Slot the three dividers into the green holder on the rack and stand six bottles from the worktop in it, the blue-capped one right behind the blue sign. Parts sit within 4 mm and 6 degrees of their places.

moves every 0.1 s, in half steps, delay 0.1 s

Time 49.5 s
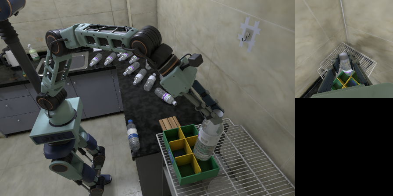C540 R548591338569565467458498409030e423556405

R497526499494500494500
R498532501498500496500
R498536501
R497548499
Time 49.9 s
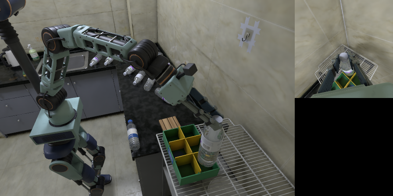C540 R548598337572560465458497409030e422555405

R498558501
R498554501
R496542500
R496526500
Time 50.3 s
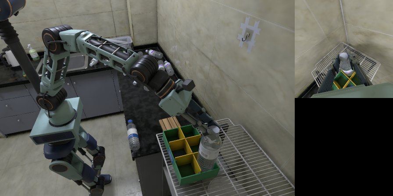C540 R548610337572560465459497409030e422556405

R498514501
R498506501
hold
hold
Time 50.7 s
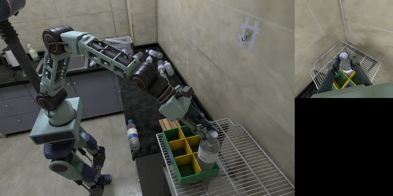C540 R548613337572560465459497409030e423556404

hold
R500498500
hold
hold
R498498501
